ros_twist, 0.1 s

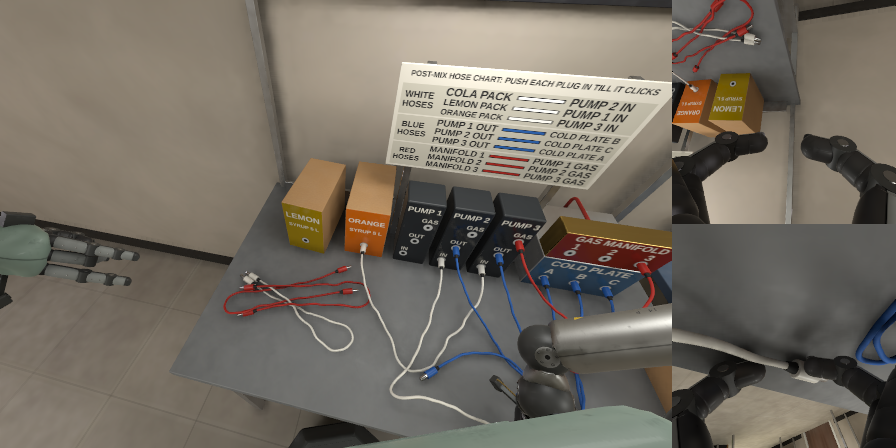R 124 -432 7, -21 -33 -92, 50 -84 19, 30, tips 0 -24 129, 23 101 130, 0 23 130, -23 99 132. L 493 386 331, 54 -39 -75, 58 82 -1, 26, tips 0 23 129, 23 -102 129, 0 -21 130, -23 -103 129. Base. Camera 131 -10 737, 66 -9 -74, -13 -99 0

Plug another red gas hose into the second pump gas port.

right_twist: {linear: {x: 0.011, y: 0.013, z: 0.074}, angular: {x: 0.00, y: 0.00, z: 0.00}}
right_gripper: {position: 0.032}
right_thumb: {thumb_x: 0.000, thumb_y: 0.012, thumb_z: 0.004}
right_index: {index_x: 0.000, index_y: 0.000, index_z: 0.000}
right_middle: {middle_x: 0.000, middle_y: 0.000, middle_z: 0.000}
right_ring: {ring_x: 0.000, ring_y: 0.000, ring_z: 0.000}
left_twist: {linear: {x: 0.000, y: 0.000, z: 0.000}, angular: {x: 0.00, y: 0.00, z: 0.00}}
left_gripper: {position: 0.026}
left_thumb: {thumb_x: 0.000, thumb_y: 0.000, thumb_z: 0.000}
left_index: {index_x: 0.000, index_y: 0.000, index_z: 0.000}
left_middle: {middle_x: 0.000, middle_y: 0.000, middle_z: 0.000}
left_ring: {ring_x: 0.000, ring_y: 0.000, ring_z: 0.000}
cmd_vel: {linear: {x: 0.000, y: 0.000}, angular: {z: 0.00}}
